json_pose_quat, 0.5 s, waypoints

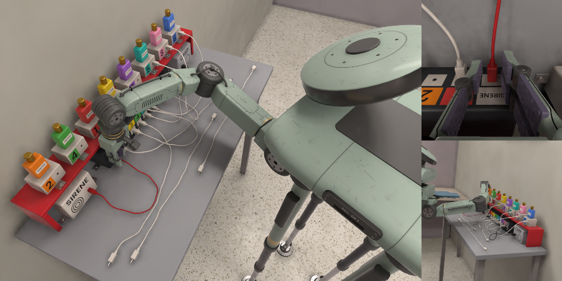R 617 392 52, 15 7 -99, -40 91 0, 25. Base. Camera -11 537 894, 45 -40 -80, -67 -74 0
{"arm": {"position": [0.617, 0.392, 0.052], "rotation": [0.080, -0.206, 0.975, 0.019], "gripper": 0.025}, "base": [0.000, 0.000, 0.000]}

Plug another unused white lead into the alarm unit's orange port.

{"arm": {"position": [0.585, 0.358, 0.087], "rotation": [0.082, -0.111, 0.990, 0.012]}}
